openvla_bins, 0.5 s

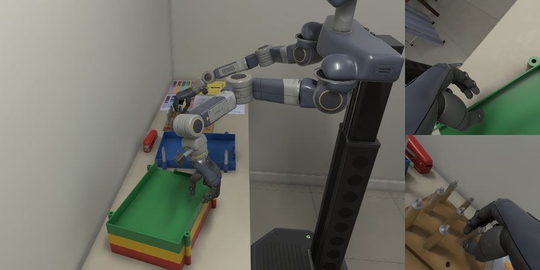R -117 -125 1789, -21 85 49, -97 -12 -21, 7, tips 15 34 124, 24 57 125, 7 57 125, -10 41 65, -21 39 59. L -10 187 1055, -32 75 58, -89 -45 9, 26, tips 16 -26 125, 24 -67 126, 7 -67 125, -10 -40 67, -22 -39 60. Base. Camera 868, 0 -86 -52

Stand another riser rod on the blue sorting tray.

141 81 87 128 110 115 0 128 128 128 127 126 128 128 128 128 128 128 125 129 129 126 128 128 128 128 128 128 70 128 128 128 128 128 128 128 128 128 128 128 128 128 128 128 128 128 128
